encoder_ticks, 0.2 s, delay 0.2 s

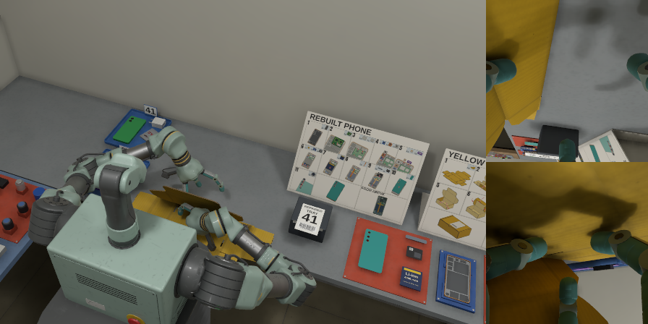R joints 39 28 -67 121 -160 69 120, 416 54 827, 30 67 -67, -56 70 45, 45, tips 0 -28 144, 29 15 147, -25 16 146. L joints 56 25 -56 92 -137 99 70, 526 33 866, 4 -47 -88, 71 63 -30, 109, tips 0 65 147, 49 -29 147, -57 -33 146. Torso joints 361. Base. Camera -510 -423 2151, 68 21 -71, 35 -93 6
2488,2368,1290,3419,224,2839,3419,45,0,-28,144,29,15,147,-25,16,146,2688,2331,1408,3100,488,3175,2841,109,0,65,147,49,-29,147,-57,-33,146,361,0,0,2048

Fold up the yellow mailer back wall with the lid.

2482,2361,1288,3391,247,2821,3409,64,0,-53,150,30,16,147,-28,16,147,2724,2320,1469,2849,639,3167,2653,121,0,65,147,65,-39,145,-57,-33,147,360,0,0,2048
